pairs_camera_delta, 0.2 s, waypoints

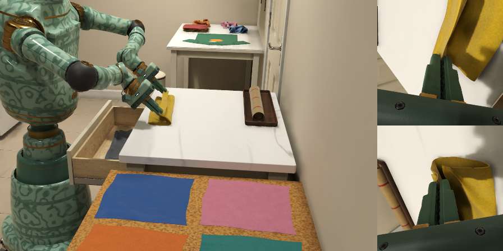R -114 -55 1642, 71 66 25, -70 65 31, 2. L -110 -154 1882, 72 65 25, -69 65 31, 2. Base. Camera 1461, 2 -92 -38

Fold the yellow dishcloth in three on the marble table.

R: position x=-6 y=+9 z=+4 rotation rx=+0.0 ry=+1.0 rz=-2.3 grip=+1 | L: position x=-6 y=+9 z=+4 rotation rx=+0.0 ry=+1.0 rz=-2.3 grip=+1 | base forward=+0 left=+0 turn_left=+0.0
